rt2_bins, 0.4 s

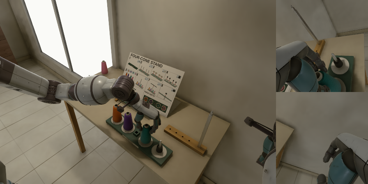R 776 -497 242, -1 -1 -100, 100 0 -1, 20, tips 24 30 133, 25 87 135, 9 54 93. L 590 -75 123, -3 -2 -100, -75 66 1, 32, tips 21 -28 153, 34 -80 155, 9 -80 155. Base. Camera 204 -492 789, 49 62 -61, 79 -61 1

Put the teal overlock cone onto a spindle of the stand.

0 128 128 128 128 128 128 211 128 128 128 128 128 128 128 128 128 128 128 125 128 128 128 185 127 142 131 129 120 130 128 122 131 128 128 128
